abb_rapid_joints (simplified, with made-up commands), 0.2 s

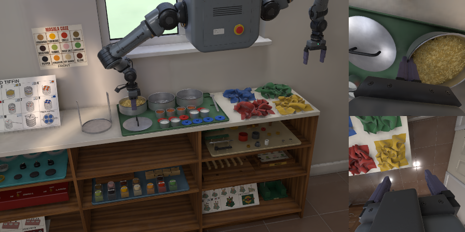R joints 14 123 -70 115 -31 12 96, 167 -627 1125, 0 0 -100, 0 -100 0, 94. L joints 10 59 -38 91 -64 -31 7, 339 417 899, 0 0 -100, 100 -1 0, 4. Torso joints 638. Base. Camera -1623 566 1822, 87 -17 -45, -22 -98 -4
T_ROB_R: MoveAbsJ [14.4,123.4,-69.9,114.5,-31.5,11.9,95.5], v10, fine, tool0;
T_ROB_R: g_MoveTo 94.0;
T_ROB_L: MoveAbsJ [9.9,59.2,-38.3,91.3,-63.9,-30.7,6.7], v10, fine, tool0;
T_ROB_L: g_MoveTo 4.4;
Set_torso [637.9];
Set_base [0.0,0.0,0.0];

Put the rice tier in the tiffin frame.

T_ROB_R: MoveAbsJ [14.4,123.4,-69.9,114.6,-31.5,11.8,95.6], v10, fine, tool0;
T_ROB_L: MoveAbsJ [8.2,62.3,-36.9,96.0,-64.3,-30.0,9.7], v100, fine, tool0;
T_ROB_L: g_MoveTo 0.0;
Set_base [-0.1,0.2,0.0];
